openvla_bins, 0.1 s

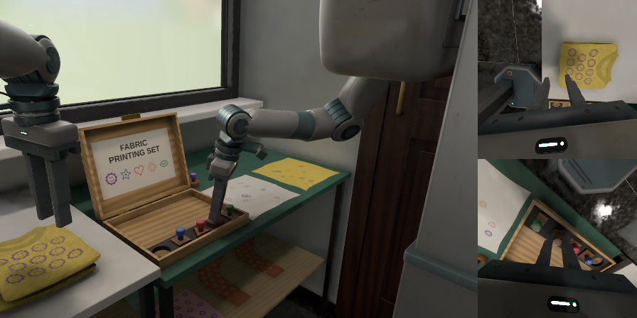R -63 144 941, -20 91 36, -21 32 -92, 22. L -318 96 604, -2 94 33, -87 -18 46, 40. Base. Camera 502, 3 -94 -33

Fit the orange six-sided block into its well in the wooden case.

128 129 129 128 128 128 28 128 128 128 128 128 128 79 128 128 128
